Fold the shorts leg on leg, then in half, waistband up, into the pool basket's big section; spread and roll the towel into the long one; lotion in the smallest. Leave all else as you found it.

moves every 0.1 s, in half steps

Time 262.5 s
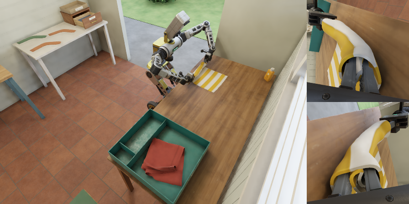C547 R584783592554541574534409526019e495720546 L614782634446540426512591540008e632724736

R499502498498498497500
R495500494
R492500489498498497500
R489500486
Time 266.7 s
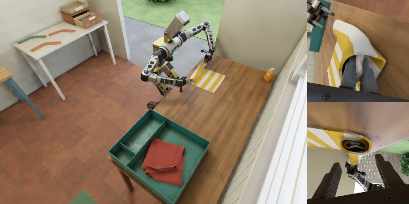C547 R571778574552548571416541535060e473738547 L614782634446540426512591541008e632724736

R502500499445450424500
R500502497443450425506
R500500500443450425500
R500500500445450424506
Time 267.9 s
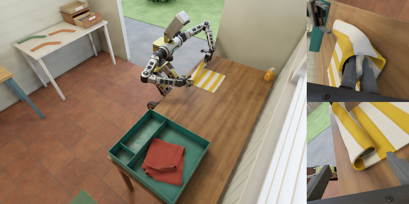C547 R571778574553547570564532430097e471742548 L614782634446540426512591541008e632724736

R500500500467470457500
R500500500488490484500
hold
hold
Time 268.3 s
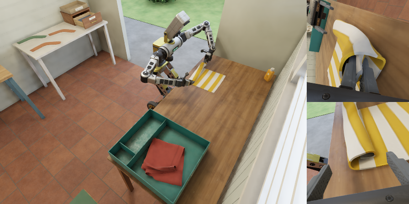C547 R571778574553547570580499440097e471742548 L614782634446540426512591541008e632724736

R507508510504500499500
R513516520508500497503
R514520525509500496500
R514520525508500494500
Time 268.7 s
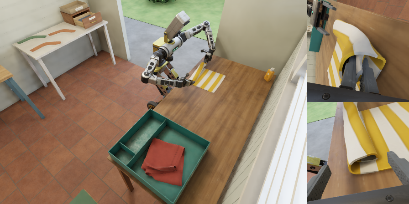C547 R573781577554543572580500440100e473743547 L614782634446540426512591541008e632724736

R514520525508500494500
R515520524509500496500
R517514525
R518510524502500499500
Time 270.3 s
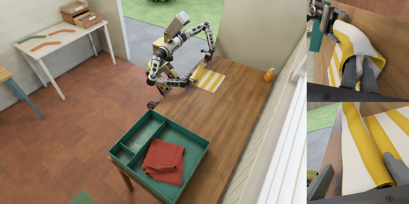C547 R584788593556535575580501440089e485748544 L614782634446540426512591541008e632724736

hold
R500500500500500500489
hold
R500498500500500500489
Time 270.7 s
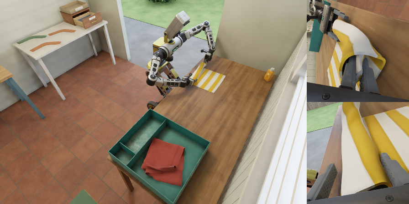C547 R584788593556535575580501440067e485748544 L614782634446540426512591541008e632724736

hold
hold
R500500500500500500490
R500500500500500500489
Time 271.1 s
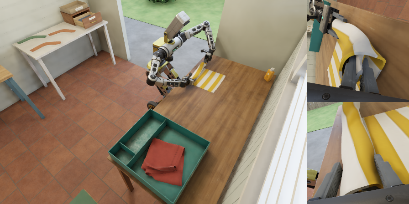C547 R584788593556535575580501440056e485748544 L614782634446540426512591541008e632724736

hold
hold
R500500500500500500490
R500496500502500499500
R500492500503500498490
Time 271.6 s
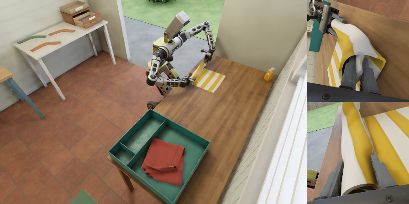C547 R584788593556535575580501440046e485748544 L614782634446540426512591541008e632724736

R500490500505500496490
R500490500505500496493
R500490500505500496500
R500490500505500496490
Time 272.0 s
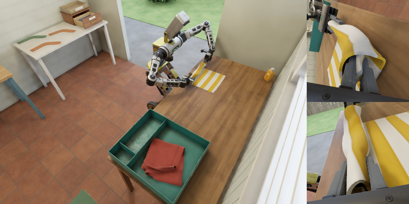C547 R584785593557531576580501440030e484749545 L614782634446540426512591541008e632724736

R502492499505500496490
R502494499505500496490
R500494500505500496490
R498494501503500498492
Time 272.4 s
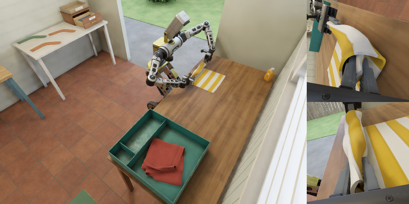C547 R584784593558526577580500440016e484749545 L614782634446540426512591541008e632724736

R500496500502500499492
R500498500500500500493
R500500500500500500493
R500500500500500500493
hold
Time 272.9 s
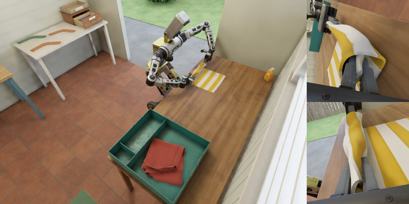C547 R584783593558526577580500440014e483750545 L614782634446540426512591541008e632724736

hold
L500500500500502497505
L500500500498502494511
L500502500497502492500
L501502502495502494500
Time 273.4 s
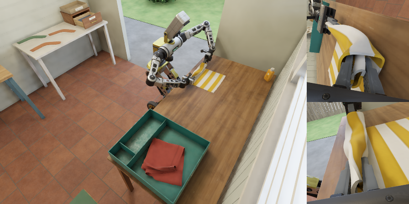C547 R584783593558526577580500440014e483749545 L614782634446541426515591540019e632724736

L505500506496502495500
L507500512
L510500513499502498500
L511500514498502497500
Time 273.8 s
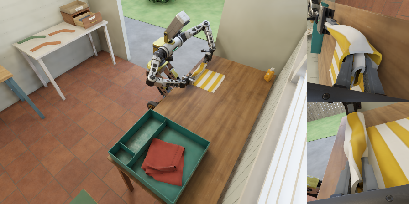C547 R584783593558526577580500440014e483749545 L616783636446541426518591537019e631725738

L511500514498502497500
L510498513
L510500513499502498500
L509500516498502497500e494510515
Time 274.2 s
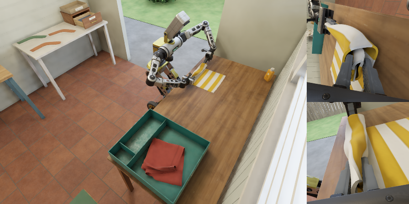C547 R584783593558526577580500440014e483749545 L618782639446541426520591536019e630726740

L510500517496502495500e491512522
L513498518498502494500e491516522
L514496519498504494500e492514519
L513498520498504494500e490512520
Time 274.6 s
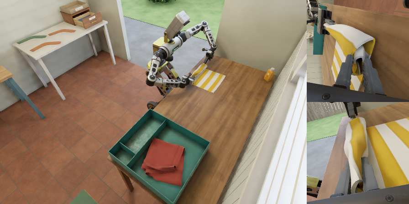C547 R584783593558526577580500440014e483749545 L621782643446542427525591534019e628729745

L513498518498502494500e490512517
L513496518496502495500e490512517
L514496519496504495500e490512517
L513496520498504494503e491510514
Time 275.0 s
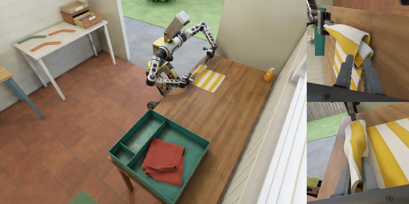C547 R584783593558526577580500440014e483749545 L624781647447542427529591531019e626731748

L512494516496506488500e491510514
L508490511491510482503e492514513
L507490510490512480500e494512509
L508490511491512479503e494512509
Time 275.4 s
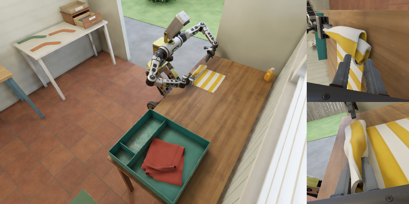C547 R584783593558526577580500440014e483750545 L626780649447544428539588525025e624734751

L508488511491512479500
L508490511491512482500
L505494506494508489500
L501498502
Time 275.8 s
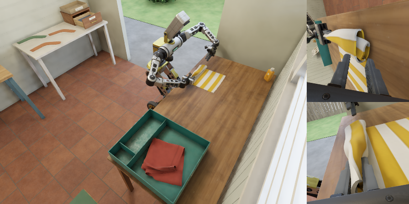C547 R584783593558526577580500440014e483749545 L627778652447547429554583515028e623735753

hold
hold
L500500500476520468507
L500500500453542438513
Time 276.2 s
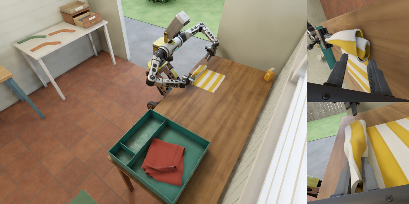C547 R584783593558526577580500440014e483749545 L627778652447547429567574499041e623735753

L500500500444550427500
L500500500443550425507
L500500500443550425500
L500500500445550424506
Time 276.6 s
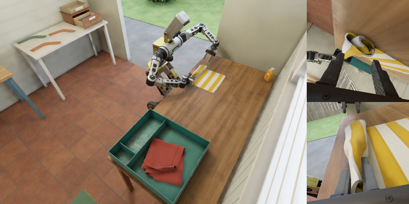C547 R584783593558526577580500440014e483749545 L627778652447547429584519449054e623737753

L500500500445550424500
L498500501443550425507
L500502500443550425500
L500502500443550425506
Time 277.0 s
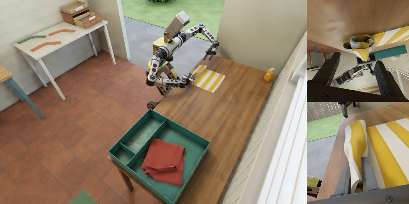C547 R584783593558526577580500440014e483749545 L627778652447547429551451429067e623739753

L500500500443550425500
L500500500443550425506
L500500500445550424500
L500500500445550424507
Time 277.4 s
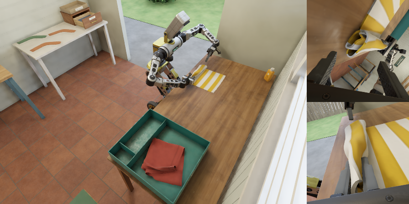C547 R584783593558526577580500440014e483749545 L627778652447547430487414451080e623740753

L500500500444550427500
L500500500444550427506e500498500
L500500500443550425500
L500500500443550425507
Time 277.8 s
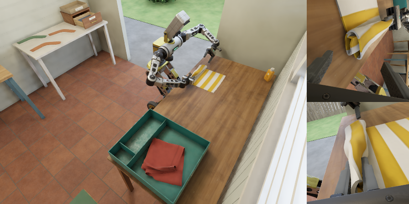C547 R584783593558526577580500440014e483749545 L627778652447547430432427503093e623740753

L500500500443550425500
L500500500443550425506
L500500500443550425500
L500500500448546429500
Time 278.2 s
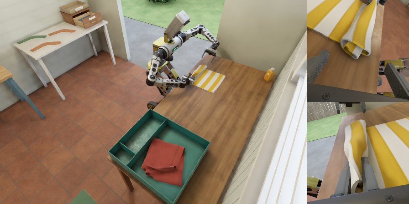C547 R584783593558526577580500440014e483749545 L627778652447547429416484552099e623741753

L500500500469530456500
L500500500488512484500
hold
hold
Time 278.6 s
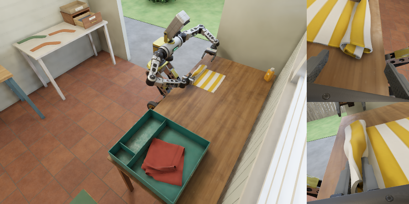C547 R584783593558526577580500440014e483749545 L627778652447548430420501560099e623742753

L492508489498498504503e504514495
L483516475496498505500
L481520469495500506500
L480518470494500505500
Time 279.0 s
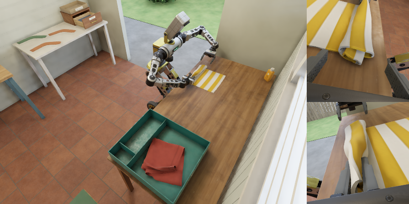C547 R584783593558526577580500440014e483750545 L625780648446544428420500560102e624744751

L481522472494498505500
L481520472494498505500
L480516470495500504503
L478510471497500502500
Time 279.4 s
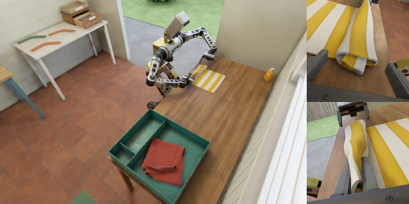C547 R584783593558526577580500440014e483750545 L620785640445539426420499560105e627746748

L478508471497500502500
L479508473
L478508471498500501500
L478508471498500501500
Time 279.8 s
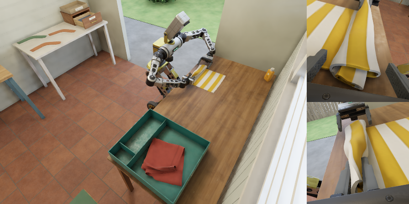C547 R584783593558526577580500440014e483750545 L616786635444537426420499560105e629748744

L478508471498500501500
L481508474498500501487
L488506484
L496500495498500501488
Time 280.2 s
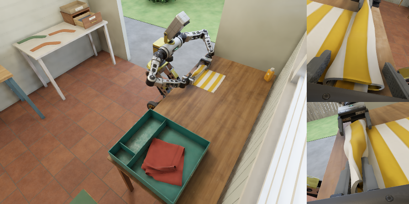C547 R584783593558526577580500440014e483750545 L612788630444536425420499560092e631750740

L500498500
L503498500500500500490
L500498500500500500490
L500498500498500501490
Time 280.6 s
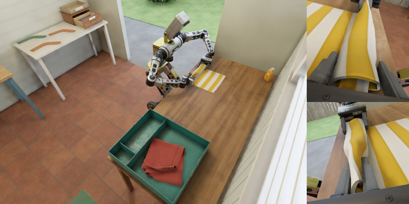C547 R584783593558526577580500440014e483750545 L612788630444535425420499560070e631750740

L500498500498500501490
L500498500498500501490
L500496500498500501490
L500494500497500502490
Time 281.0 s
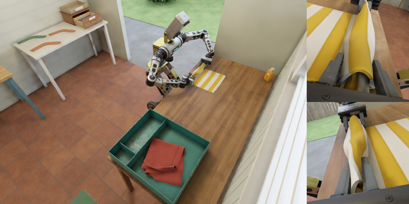C547 R584783593558526577580500440014e483750545 L612787630443533425420499560040e631750740

L500492500497500502500
L500492500497500502490
L500492500495500504500
L500492500495500504490e500496503
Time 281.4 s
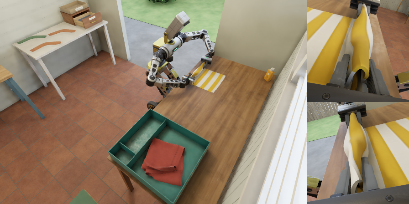C547 R584783593558526577580500440014e483750545 L612785630443530424420499560020e631751741

L500492500497500502490
L502492499497500502490
L500494500497500502490
L500496500497500502493
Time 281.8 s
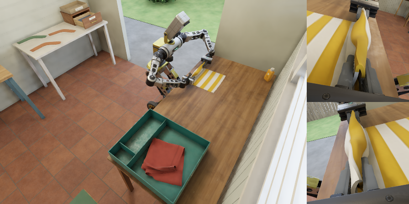C547 R584783593558526577580500440014e483750545 L612784630442527423420499560013e631750741

L500496500497500502493
L500498500498500501493
L500500500500500500493
L500500500500500500494
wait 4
